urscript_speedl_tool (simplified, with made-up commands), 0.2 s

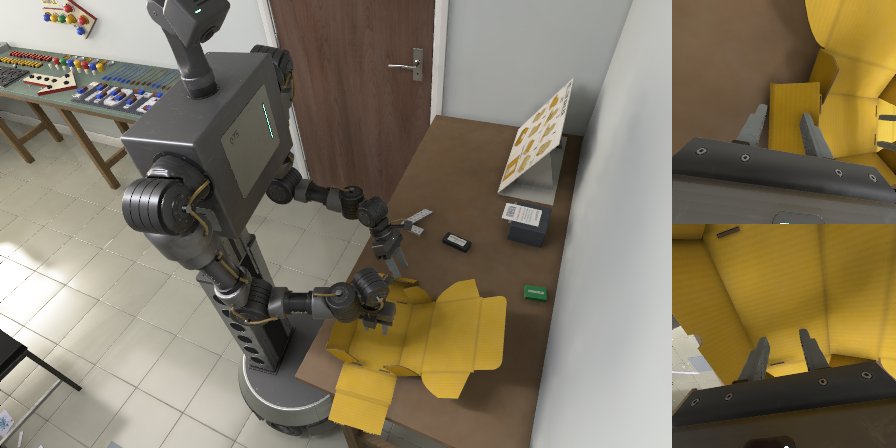R -25 1090 601, 1 100 0, 94 -1 -34, 42. L 63 1091 802, 34 83 -43, -46 -25 -85, 47. Base. Camera 1944, -9 73 68, 99 13 0

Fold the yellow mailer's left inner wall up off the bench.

right: speedl(in_tool([0.000, 0.000, 0.000, 0.00, 0.00, 0.00]), a=5)
right: rq_move(157)
left: speedl(in_tool([0.000, 0.000, 0.000, 0.00, 0.00, 0.00]), a=5)
left: rq_move(145)
set_base([0.000, 0.000, 0.00])
